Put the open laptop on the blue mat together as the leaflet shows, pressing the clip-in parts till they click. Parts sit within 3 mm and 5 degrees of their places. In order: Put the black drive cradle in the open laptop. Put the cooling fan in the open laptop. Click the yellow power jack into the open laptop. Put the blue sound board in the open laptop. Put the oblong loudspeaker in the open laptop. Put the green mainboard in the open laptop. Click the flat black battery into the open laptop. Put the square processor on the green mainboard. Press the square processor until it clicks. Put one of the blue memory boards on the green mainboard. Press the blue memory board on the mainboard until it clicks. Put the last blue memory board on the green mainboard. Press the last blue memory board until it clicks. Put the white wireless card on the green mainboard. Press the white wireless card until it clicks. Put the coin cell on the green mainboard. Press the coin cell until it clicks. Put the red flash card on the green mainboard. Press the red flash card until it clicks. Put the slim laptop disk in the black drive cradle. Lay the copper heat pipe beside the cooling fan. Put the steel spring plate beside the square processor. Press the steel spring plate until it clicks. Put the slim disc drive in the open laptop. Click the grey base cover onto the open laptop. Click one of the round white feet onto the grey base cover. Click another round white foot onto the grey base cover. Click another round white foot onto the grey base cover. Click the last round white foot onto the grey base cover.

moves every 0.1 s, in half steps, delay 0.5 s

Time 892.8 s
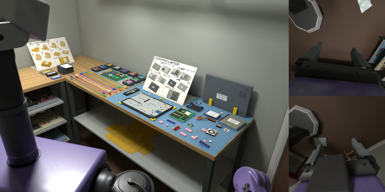C527 R580677365500600500597500526094e552609287 L354677437500600500430500571094e308607369

B515500505
B524500509
B532500513
B540501516
B547501518
B554501520
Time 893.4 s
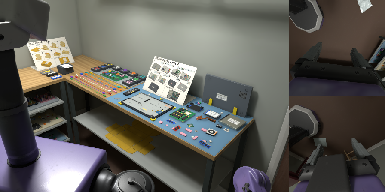C527 R581677367500600501597500526094e553609291 L354677438500600501429500571094e309607371

B560501521
L499502503 B565501524
L499502503 B569502525
R499500503 B572502527
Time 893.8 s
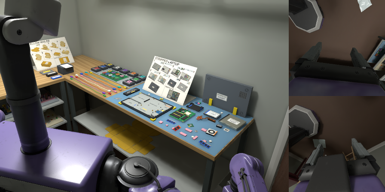C527 R583677386500600500595500530094e559609311 L354677449500600500427500568094e311607380

B573502528
B574502526
B575502527
B574502527
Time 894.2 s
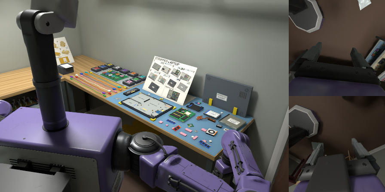C527 R586677420500600500593500536094e566609344 L353677468500600500423500563094e314607397

B572502526
B569502525
B565502523
B559501521
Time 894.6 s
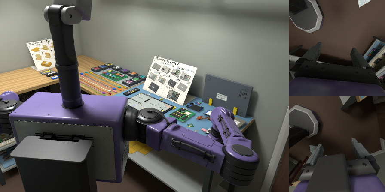C527 R585677461500600500590500543094e572609385 L349677490500600500418500557094e317607417

B554501519
B547501517
L502498498 B540501516
B532501511
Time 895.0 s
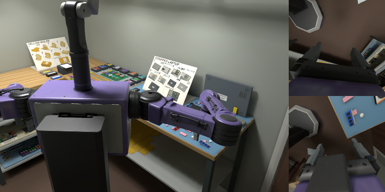C527 R582677497500600500587500549094e574609414 L345678510500600500414500551094e318607431

L501498496500500500500 B524500508
B516500504
hold
B506500497
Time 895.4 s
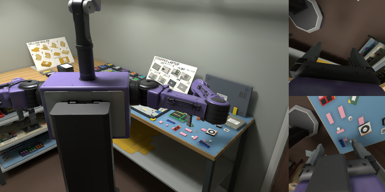C527 R578677527500600500584500554094e575609444 L340678526500600500411500546094e318607446

B511500486
B522500472
R501502506 L500502510 B531499458
R502504508 B540498447
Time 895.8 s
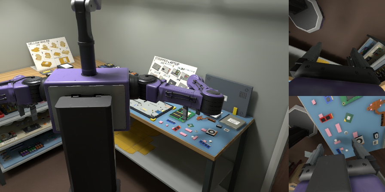C527 R576677541500600500583500556094e574609458 L338678535500600500410500544094e317607454

L502502510 B548497437
R504502499 B554497431
R503500497500502500500 B558496424
L503500501 B561496420
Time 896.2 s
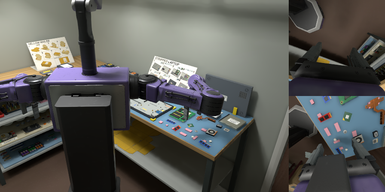C527 R578677540500600501585500553094e574609458 L340677541500600501412500547094e317607463

B563495417
B563495418
B562495419
B559495425
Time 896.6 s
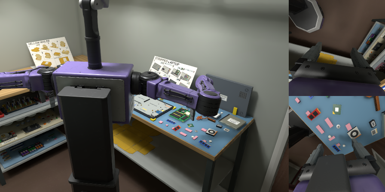C527 R590677536500600500593500536094e569609455 L357677584500600500422500563094e320607518

B554496430
B548497439
R499500499 B541497449
L497498497 B533498459
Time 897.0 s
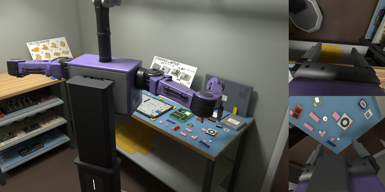C527 R602677527500600500599500515094e565609453 L384678623500600500437500578094e331607560

B524499471
R498498499 L495498496 B514499485
R497498500500498500500 L494498495
hold
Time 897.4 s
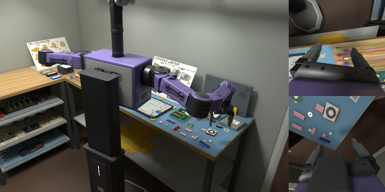C527 R612677518500600500600500495094e560609452 L418678655500600500454500589094e353607604

hold
hold
hold
hold
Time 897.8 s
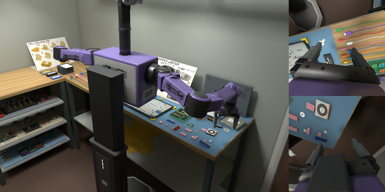C527 R616678513500600500599500485094e559609453 L436678668500600500463500593094e366607623

hold
hold
B500500500 E500501
E503514
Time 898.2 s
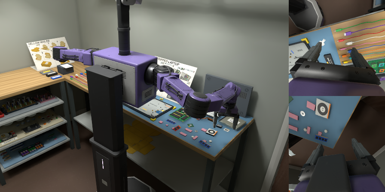C527 R616677513500600500599500486094e559609453 L435677667500600500463500593094e366607622

E510541
E518575
E524603
E527615
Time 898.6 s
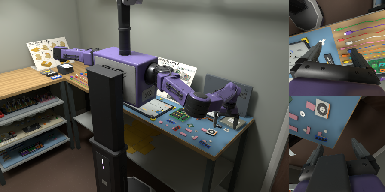C527 R616677513500600500599500486094e559609453 L435677668500600500463500593094e366607623

E525606
E518579
hold
hold
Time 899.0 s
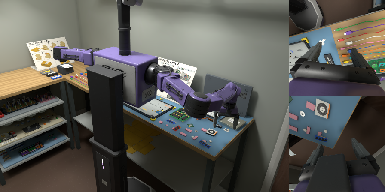C527 R616677513500600500599500486094e559609453 L436677668500600500463500593094e366607623

hold
hold
hold
hold
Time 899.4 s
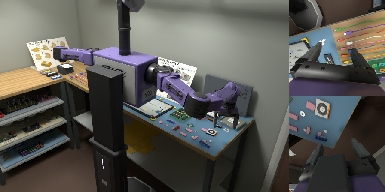C527 R616677513500600500599500486094e559609453 L435677668500600500463500593094e366607623

hold
R498504530500504500460
R496510565500508500460
R496516610500514500460
R494520637500520500460
R492522655500526500469
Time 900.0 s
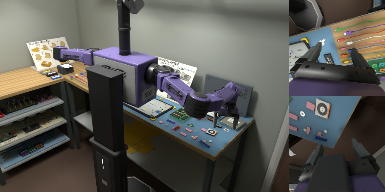C527 R616677513500600500599500486094e559609453 L435677668500600500463500593094e366607623

R491524660500528500500
R492524661501530499500
R492524658501532499500
R494522660501534499500
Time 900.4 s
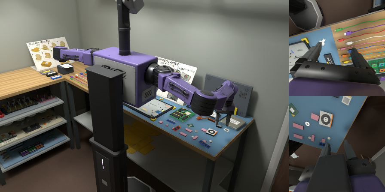C527 R615680529500600500598500479016e572608459 L435677668500600500463500593094e366607623

R492522661501532499500
R492522661501532499500
R492522661501530499500
R492522658501528499500e522512657
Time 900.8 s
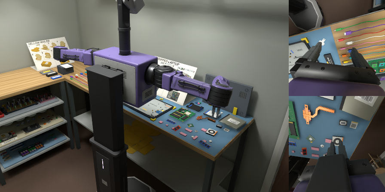C527 R614684557500600499592500461014e591608479 L435677668500600500463500593094e366607623

R492520653503524500500e506518647
R494518629503520500500
R496512599503514500500
R499506557
